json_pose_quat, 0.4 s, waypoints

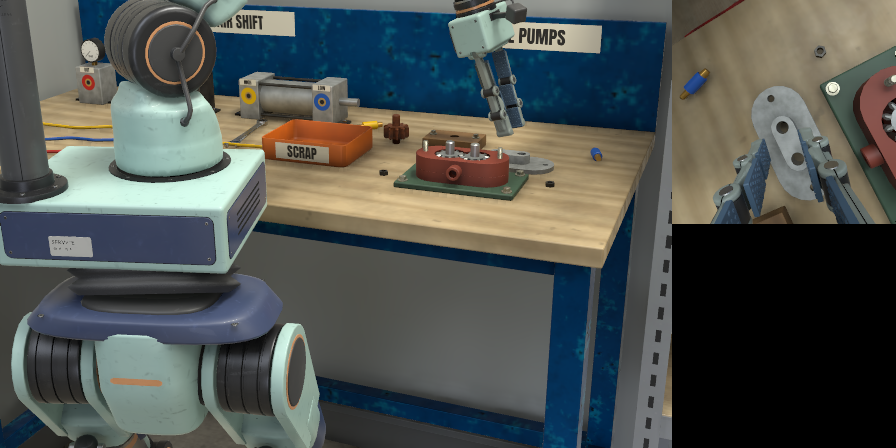R 480 -428 80, -5 -31 -95, -88 46 -10, 32. Camera -1048 -367 487, 92 14 -36, 14 -99 -2
{"arm": {"position": [0.480, -0.428, 0.080], "rotation": [0.104, 0.507, -0.847, 0.122], "gripper": 0.032}}

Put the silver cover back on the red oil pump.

{"arm": {"position": [0.480, -0.428, 0.060], "rotation": [0.132, 0.595, -0.786, 0.106]}}
